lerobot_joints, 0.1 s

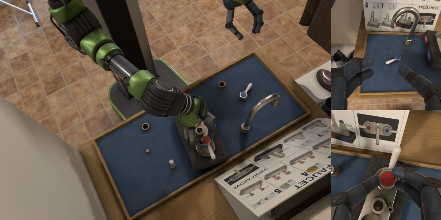R joints -4 11 84 39 -69 72, 649 -128 126, 54 -4 -84, 5 -100 7, 16, tips 0 -16 142, 12 18 146, -12 17 145. L joints 20 -15 118 -120 91 -137, 491 204 210, 73 -21 -65, -28 -96 0, 39, tips 0 28 145, 12 -27 147, -12 -27 147. Torso joints 803. Base. Camera 833 -325 914, -39 19 -90, 63 76 -12
{"right_j1.pos": -3.8, "right_j2.pos": 11.1, "right_j3.pos": 84.3, "right_j4.pos": 38.9, "right_j5.pos": -69.4, "right_j6.pos": 72.4, "right_grip.pos": 13, "right_thumb_x.pos": 0.0, "right_thumb_y.pos": -15.9, "right_thumb_z.pos": 142.4, "right_index_x.pos": 11.5, "right_index_y.pos": 18.0, "right_index_z.pos": 146.3, "right_middle_x.pos": -11.5, "right_middle_y.pos": 17.3, "right_middle_z.pos": 144.6, "left_j1.pos": 20.1, "left_j2.pos": -14.7, "left_j3.pos": 117.9, "left_j4.pos": -120.3, "left_j5.pos": 91.2, "left_j6.pos": -137.0, "left_grip.pos": 31, "left_thumb_x.pos": 0.0, "left_thumb_y.pos": 28.4, "left_thumb_z.pos": 145.2, "left_index_x.pos": 11.5, "left_index_y.pos": -27.1, "left_index_z.pos": 146.7, "left_middle_x.pos": -11.5, "left_middle_y.pos": -27.4, "left_middle_z.pos": 146.7, "t1.pos": 803.5, "forward.pos": 0.0, "left.pos": 0.0, "turn_left.pos": 0.0}

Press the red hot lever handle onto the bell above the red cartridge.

{"right_j1.pos": -3.6, "right_j2.pos": 10.8, "right_j3.pos": 85.6, "right_j4.pos": 38.8, "right_j5.pos": -70.4, "right_j6.pos": 73.0, "right_grip.pos": 1, "right_thumb_x.pos": 0.0, "right_thumb_y.pos": 13.6, "right_thumb_z.pos": 125.9, "right_index_x.pos": 11.5, "right_index_y.pos": -10.5, "right_index_z.pos": 133.0, "right_middle_x.pos": -11.5, "right_middle_y.pos": -7.3, "right_middle_z.pos": 134.5, "left_j1.pos": 20.1, "left_j2.pos": -14.8, "left_j3.pos": 118.2, "left_j4.pos": -120.3, "left_j5.pos": 91.3, "left_j6.pos": -136.9, "left_grip.pos": 30, "left_thumb_x.pos": 0.0, "left_thumb_y.pos": 28.0, "left_thumb_z.pos": 145.2, "left_index_x.pos": 11.5, "left_index_y.pos": -27.5, "left_index_z.pos": 146.9, "left_middle_x.pos": -11.5, "left_middle_y.pos": -27.2, "left_middle_z.pos": 146.7, "t1.pos": 803.3, "forward.pos": 0.0, "left.pos": 0.0, "turn_left.pos": 0.0}
